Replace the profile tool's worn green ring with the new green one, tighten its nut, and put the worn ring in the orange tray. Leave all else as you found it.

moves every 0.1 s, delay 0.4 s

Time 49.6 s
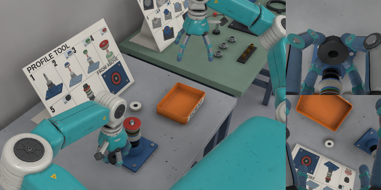C541 R543666496500600500430500428126t500427623i572500623m500572623r428500623e607645486 L479714416500600501409500460032t500522623i523500622m500477623r477500623e443641356

L501515499m498528484
L501506499m498528484
L500501499m498528484
Lm498529484r529499483
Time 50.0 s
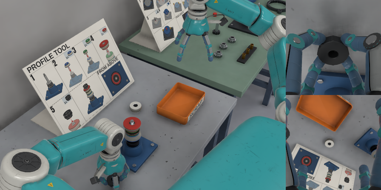C541 R543666496500600500430500428126t500427623i572500623m500572623r428500623e607645486 L477733411500600500405500468032t500522623i523500622m500477623r477500623e440652355

Lm498529484
Lt500485493i479500490m498523489r523500489
Lt500495498i492500497m499508497r508500497
L500500499t500501500i501500500m500499500r499500500
Lt500502500i502500500m500498500r498500500
L500499499t500503500i503500500m500497500r497500500
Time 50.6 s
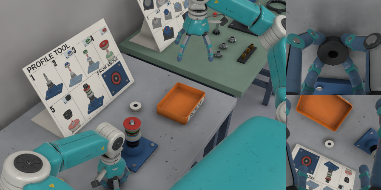C541 R543666496500600500430500428126t500427623i572500623m500572623r428500623e607645486 L477735412500600501405500467034t500523623i524500623m500476623r476500623e440654356

Lt500504500i503500500m500497500r496500500
L500497499t500512500i512500500m500488500r488500500
L501489500t500519500i519500500m500481500r481500500
L501478501t500518500i518500500m500482500r482500500
L503465504e503477497
L504453508i506500500
L506445514
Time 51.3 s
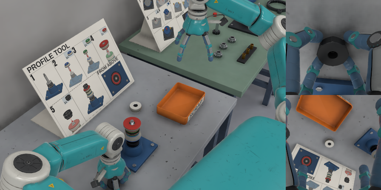C541 R543666496500600500430500428126t500427623i572500623m500572623r428500623e607645486 L477736411500600500406500467046t500530623i529500623m500470623r471500623e440654356

L509442519
L512443526
L514449532
L518464541
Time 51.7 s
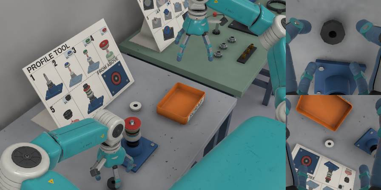C541 R543666496500600500430500428126t500427623i572500623m500572623r428500623e607645486 L478721414500600500405500467080t500547623i546500623m500453623r454500623e441646355

L522480549
L521493546
L517502537
L509515522
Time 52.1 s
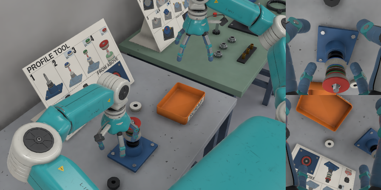C541 R543666496500600500430500428126t500427623i572500623m500572623r428500623e607645486 L482698425500600500406500467081t500547623i547500623m500453623r453500623e449636361

L504525509
L501524502
L500516500501500500500
L501507499
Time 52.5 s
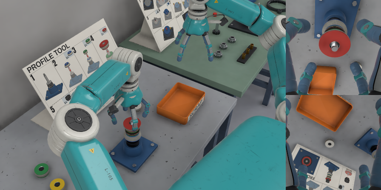C541 R543666496500600500430500428126t500427623i572500623m500572623r428500623e607645486 L491693444500600499405500467081t500547623i547500623m500453623r453500623e466639376

L501501499
hold
hold
Lt500491500i492500500m500509500r509500500
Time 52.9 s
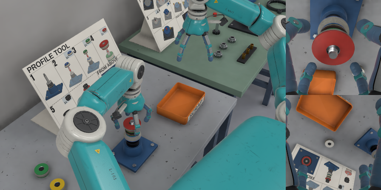C541 R543666496500600500430500428126t500427623i572500623m500572623r428500623e607645486 L492703446500600500406500467081t500547623i547500623m500453623r453500623e467644379

L500498499t500488500i488500500m500512500r512500500
Lt500488500i488500500m500512500r512500500
L500498499t500489500i488500500m500512500r512500500
Lt500497499i496500499m500504499r504500499
Lt500494499i491500498m500510498r509500498
